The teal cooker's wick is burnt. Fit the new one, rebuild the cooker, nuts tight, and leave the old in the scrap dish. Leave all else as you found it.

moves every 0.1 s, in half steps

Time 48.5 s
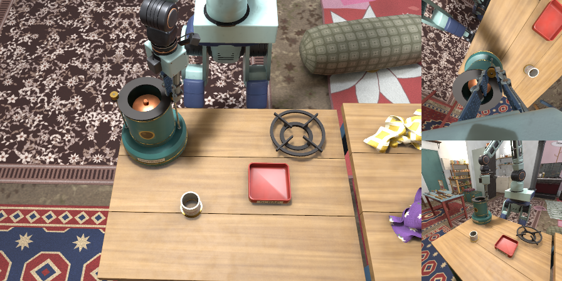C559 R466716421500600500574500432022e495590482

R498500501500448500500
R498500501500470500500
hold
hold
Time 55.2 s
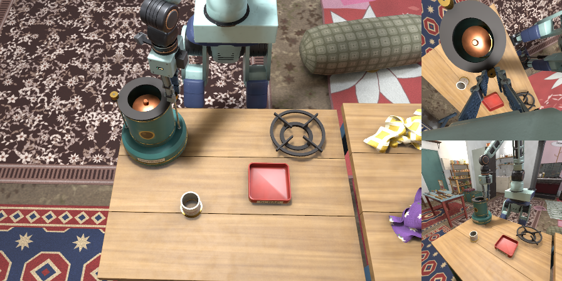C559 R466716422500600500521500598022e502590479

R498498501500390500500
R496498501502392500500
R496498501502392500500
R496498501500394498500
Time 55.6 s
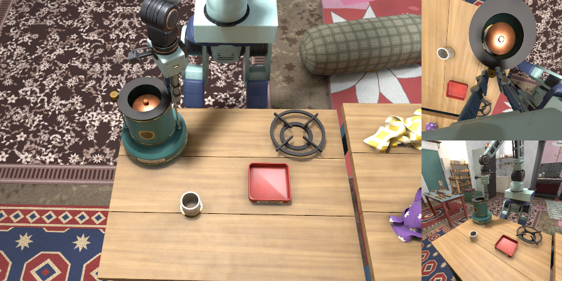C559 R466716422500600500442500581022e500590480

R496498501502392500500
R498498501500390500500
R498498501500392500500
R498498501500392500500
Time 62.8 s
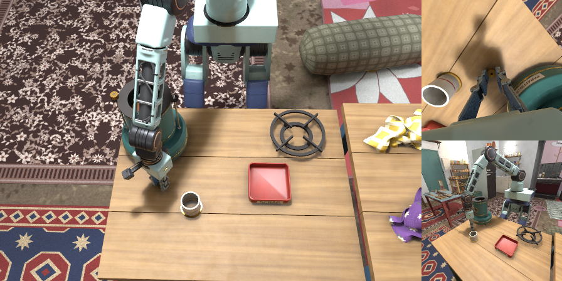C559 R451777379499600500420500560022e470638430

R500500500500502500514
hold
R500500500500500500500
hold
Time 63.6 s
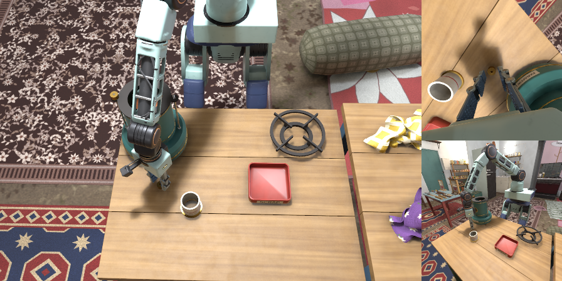C559 R451771379499600500422500562036e471635431

R500414500500532500500
R500410500500560500500
R502414500500584500500
R502420500500592498500
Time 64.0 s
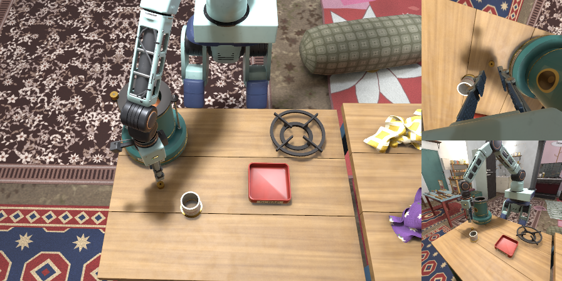C559 R451752379499600500462500592036e477623437

R500420500500598498500
R499422504502598500500
R496422507502598500500
R490422516500598500500
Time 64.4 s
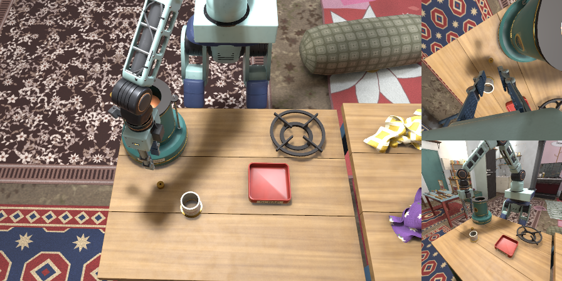C559 R450734380500600500535500594036e486614441

R484426523500598500500
R480432530502596500500
R474436537502596500500
R468444544500596500500
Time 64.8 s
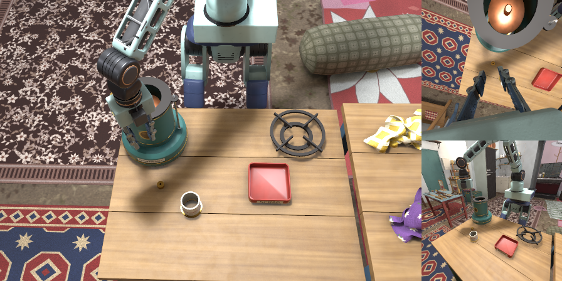C559 R445719388500600500589500546036e493607447

R465450551500598500500
R464456555502600500500
R461464556502598500500
R459472558502596500500
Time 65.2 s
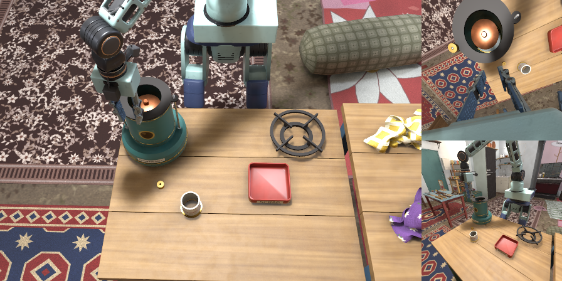C559 R437710400500600500596500472036e496602453

R458478562502594500500e500488518
R464484553502580500500
R470492544500564500500
R474496539502560500500e522512479
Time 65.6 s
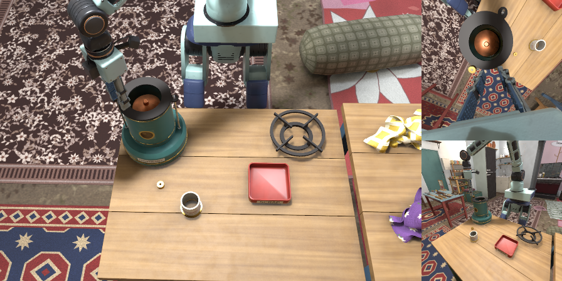C559 R429707411500600499565499424036e496600457

R470502544502556500500e539530450
R467506548502550500500e536540439
R471510542500534500500e521538448
R481516528500516500500e510530461
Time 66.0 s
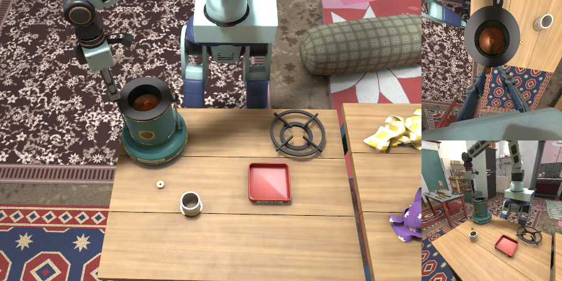C559 R423709421500600500537500407036e502607446

R490516514e507524473
R497508505e506516483
Re504508491
R500500500
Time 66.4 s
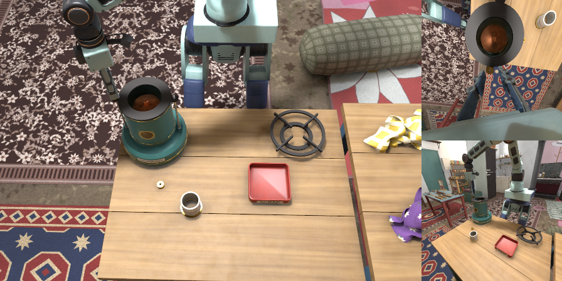C559 R422710422500600500536500407036e503611441

hold
hold
R499512506
R498526510
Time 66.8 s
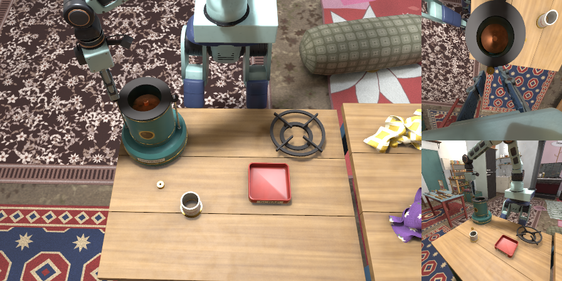C559 R422712423500600500536500407036e503611441

R498532508
R500530502
R500518500
hold
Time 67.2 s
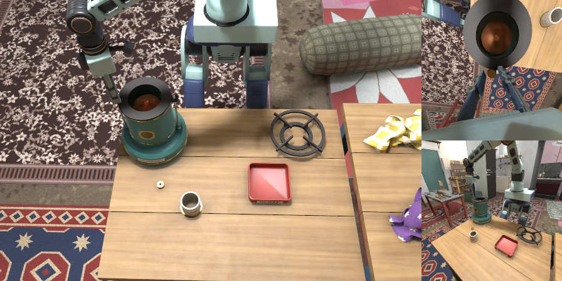C559 R422717423500600500536500407036e502613439

hold
R500500500500500500464
hold
hold
hold
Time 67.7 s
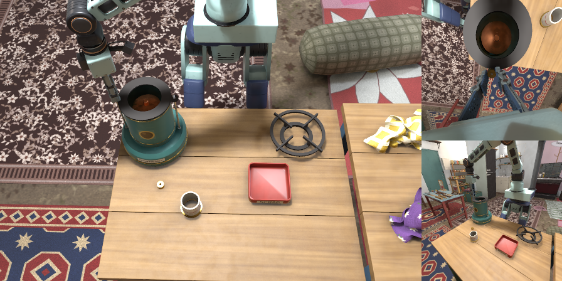C559 R422717423500600500536500407021e502613439

hold
hold
R500500500500496500500
R500500500500476500500
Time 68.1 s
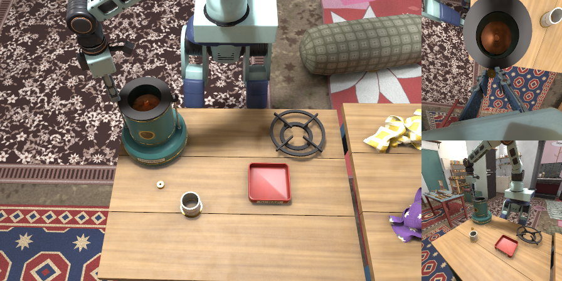C559 R422717423500600500537500407020e502613439

R500500500500450500500
R500500500500424500500
R500500500500402500500
R500498500498394500500
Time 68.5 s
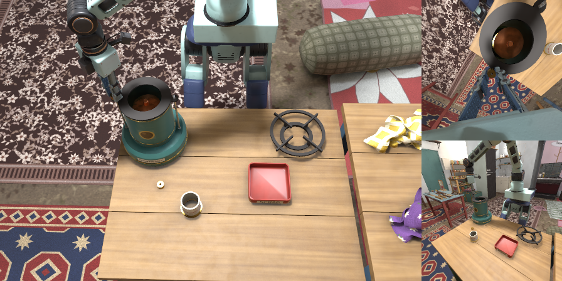C559 R422717423500600501573501432020e499608444

R500498500498392500500
R498498500498394500500
R498498500499394498500
R498498500499392498500
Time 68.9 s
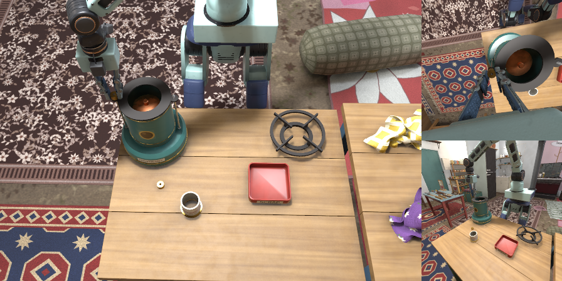C559 R422717423500600500598500518020e493604451

R498498500498394500500
R498498501500394500500
R498498501500392498500
R498498501500392498500
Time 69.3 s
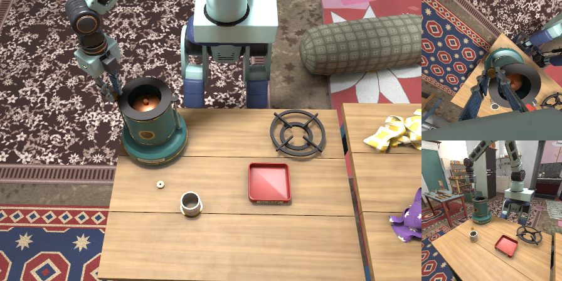C559 R422717423499600500562500578020e489601457

R498498501500394500500
R498498501500392500500
R498498501500394500500
R498498501500394500500
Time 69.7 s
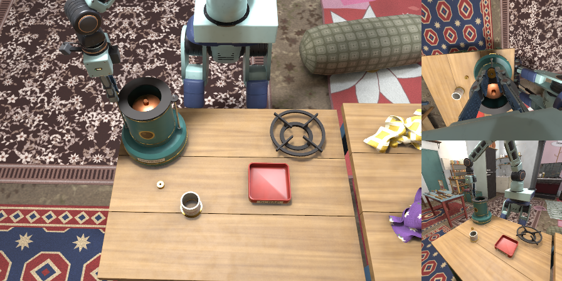C559 R422717423500600500485500599020e485599462

R498498501500394498500
R498498501500394498500
R497498503500394500500
R497498503500394500500
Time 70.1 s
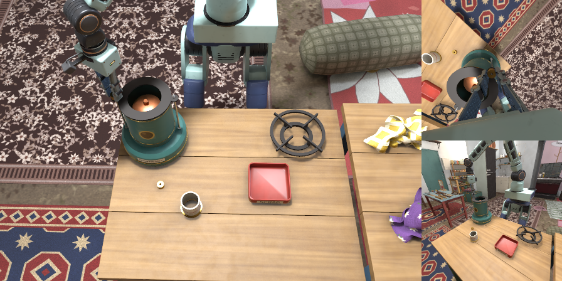C559 R422717423500600500413500549020e481598466

R497498503500392500500
R497498503500392500500
R497498503500392498500
R495498503500394498500
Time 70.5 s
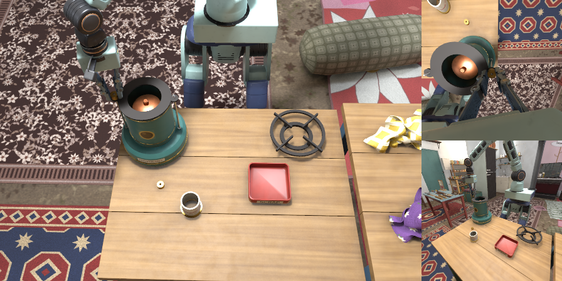C559 R422717423500600500402500479020e478597470

R495498503500392498500
R495498503500394500500
R495498503500394500500
R495498503500394500500
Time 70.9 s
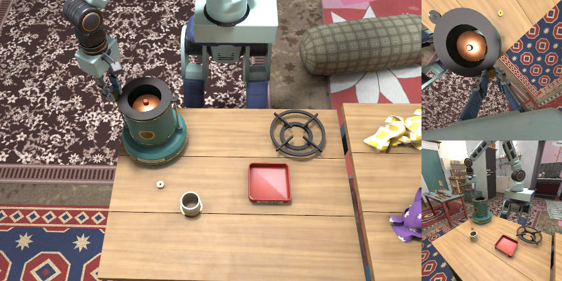C559 R422717423500600500448500414020e475597473

R495498503500392500500
R495498503500394500500
R495498503500398500500
R495498503500414500500
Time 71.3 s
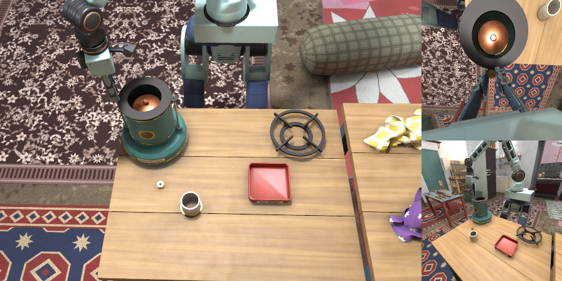C559 R423717423500600500536500407020e472597476

R495498503500436500500
R495498503500466500500
hold
hold
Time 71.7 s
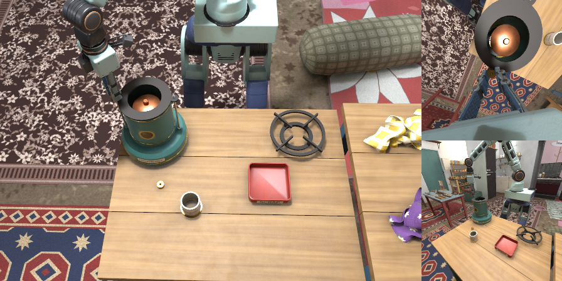C559 R423717423500600500563500422020e471597478

R500500500500500500500
hold
hold
hold
R500500502500502500513
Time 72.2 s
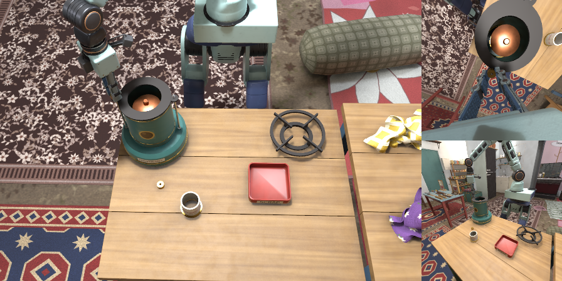C559 R423717423500600500563500422020e471597478

hold
hold
hold
R500500498500502500500
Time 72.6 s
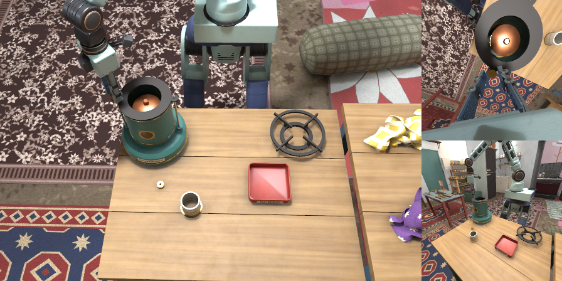C559 R422717423500600500562500422034e471597478

R498500500500520500500
R498498501500546500500
R498498501500574500500
R500498500500596500500
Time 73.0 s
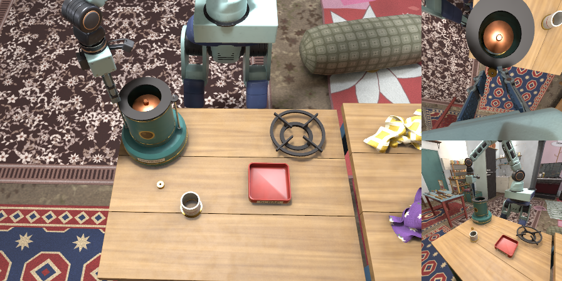C559 R422717423500600500541500409034e472597477

R500500500500606500500
R500500500502610500500
R500500500502608500500
R502502499500608500500
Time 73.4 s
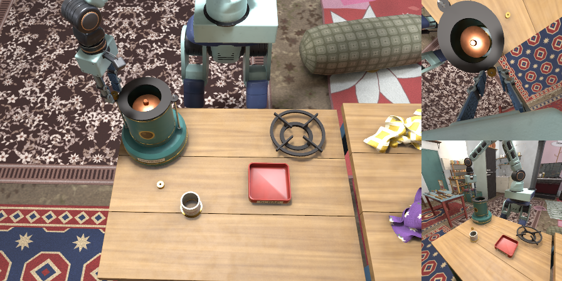C559 R422717423500600500454500411034e475597473

R500500500500610502500
R500500500500610502500
R500500500500610500500
R500500500500608500500
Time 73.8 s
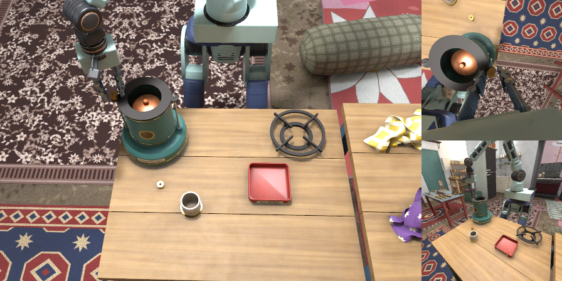C559 R422717423500600500403500475034e478597470

R500500500500608500500
R502500500500610500500
R500500500500610500500
R500500500500608500500
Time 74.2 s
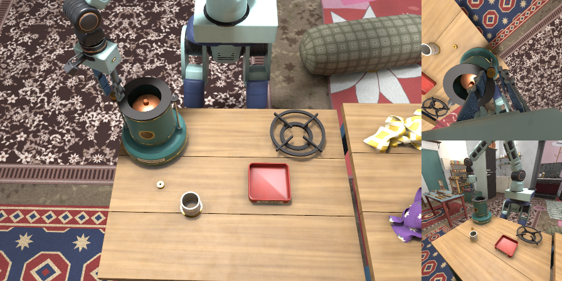C559 R422717423500600500416500555034e481598467

R500500500500610500500
R500502500500610500500
R500502500502610500500
R502500500502608500500
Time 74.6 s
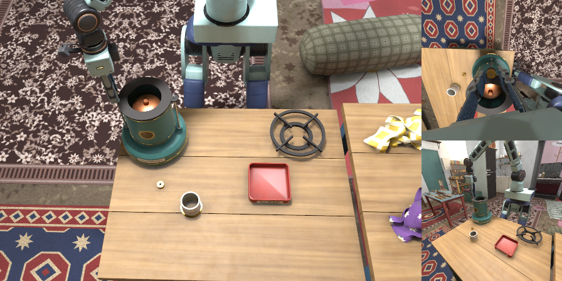C559 R422717424500600500484500599034e484599463

R502498499500610500500
R500500500500610500500
R500502500500610500500e523510473
R500500498500608500500
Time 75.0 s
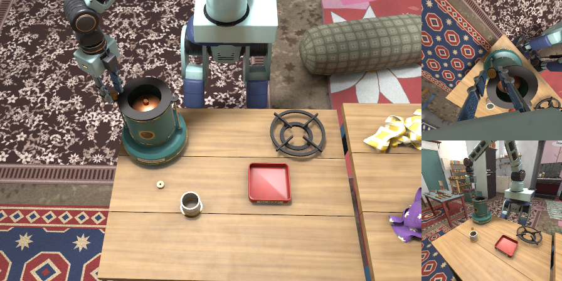C559 R422717423500600500563500578034e489600458

R502500500502608500500
R500500500502610500500
R500502500500610502500
R500500500500610502500
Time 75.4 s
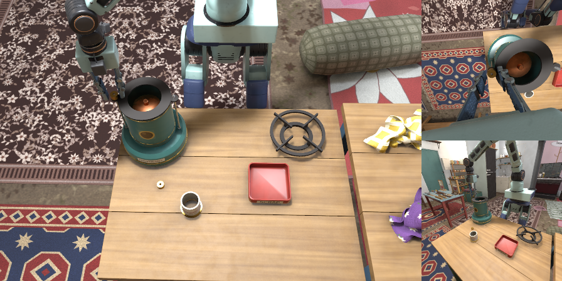C559 R422717423500600500599500516034e493603452

R500500500500608500500
R500500498500608500500
R500502498502592500500
R500502500502568500500
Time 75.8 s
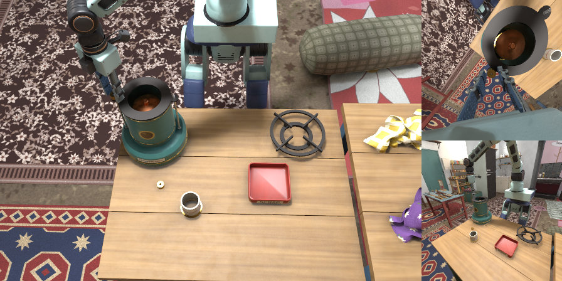C559 R422717423500600500575500434034e498607446

R500500500500540500500
R500500502500514500500
hold
R500500500500498500467
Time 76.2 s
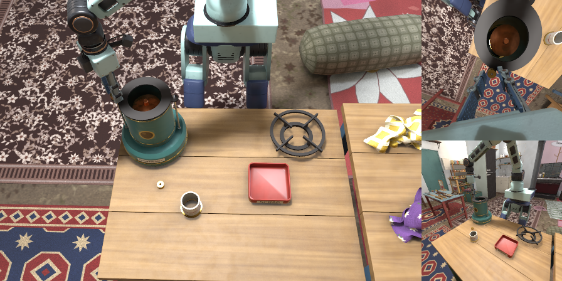C559 R422717423500600500562500421034e499609444

hold
R500500500500500500500
hold
hold
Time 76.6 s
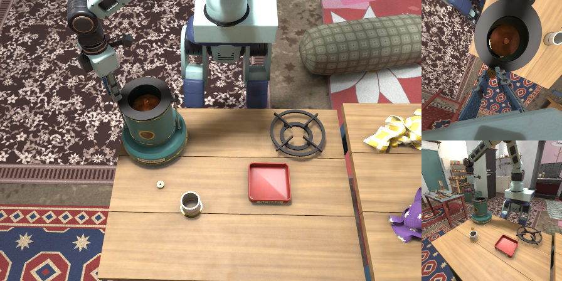C559 R422717423500600500562500421021e499609444

hold
R500500500500498500500
R500500500500480500500
R500500500500456500500
